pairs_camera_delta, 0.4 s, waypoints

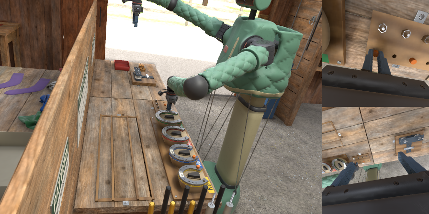R -177 -569 1740, -15 88 44, -19 -47 86, 110. L 52 23 1764, -15 89 44, -18 -46 87, 13. Base. Camera 1664, 15 -88 -44

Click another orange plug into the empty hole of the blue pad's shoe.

R: position x=+0 y=+0 z=+1 rotation rx=+0.1 ry=+0.0 rz=+0.0 | L: position x=+15 y=-33 z=-59 rotation rx=+0.1 ry=+0.0 rz=+0.1 grip=-13 | base forward=+0 left=+0 turn_left=+0.0
